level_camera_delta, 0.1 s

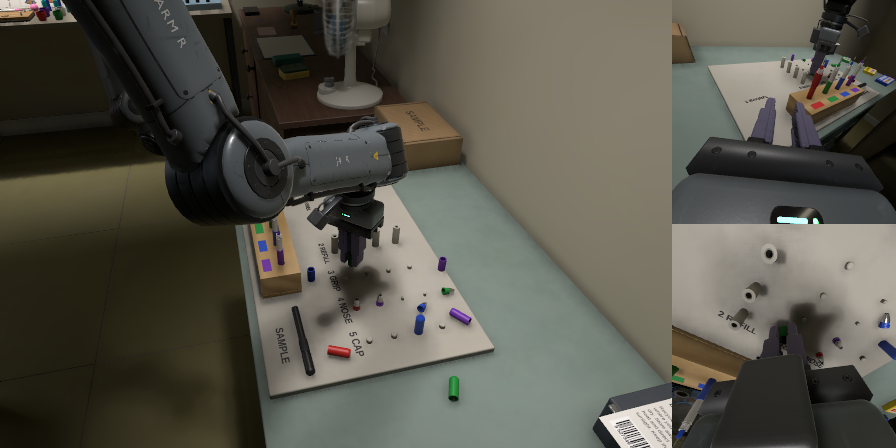R 31 580 678, 0 100 1, 86 0 -52, 13. L -202 533 898, 90 20 -39, -40 0 -92, 26. Base. Camera 1409, 0 60 80, 100 0 0

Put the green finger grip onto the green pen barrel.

R487468507500500500495 L500500500 B500500500
